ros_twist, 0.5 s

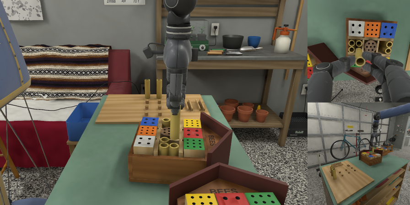R 785 -340 1056, -1 2 -100, 12 99 2, 14, tips 0 -18 175, 15 17 177, -15 19 178. Base. Camera 719 -958 1319, 1 92 -38, 100 -1 0

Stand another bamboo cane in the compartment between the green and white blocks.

twist: {linear: {x: -0.004, y: -0.001, z: -0.028}, angular: {x: 0.00, y: 0.00, z: 0.00}}
gripper: {position: 0.000}
thumb: {thumb_x: 0.000, thumb_y: 0.000, thumb_z: 0.000}
index: {index_x: 0.000, index_y: 0.000, index_z: 0.000}
middle: {middle_x: 0.000, middle_y: 0.000, middle_z: 0.000}
cmd_vel: {linear: {x: 0.000, y: 0.000}, angular: {z: 0.000}}
